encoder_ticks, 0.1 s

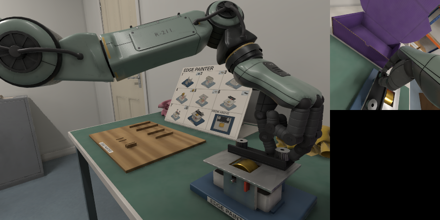R joints 32 55 48 -33 -88 63, 672 -487 101, 0 2 -100, -15 -99 -2, 7, tips 19 37 149, 23 73 149, 9 53 84, -13 50 75. Torso joints 576. Camera 310 -566 251, 68 70 -20, 71 -70 -7
2410,2678,2593,1678,1046,2766,7,19,37,149,23,73,149,9,53,84,-13,50,75,576

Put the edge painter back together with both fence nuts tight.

2410,2679,2593,1678,1045,2766,1,23,43,146,22,69,148,9,53,84,-13,50,75,576
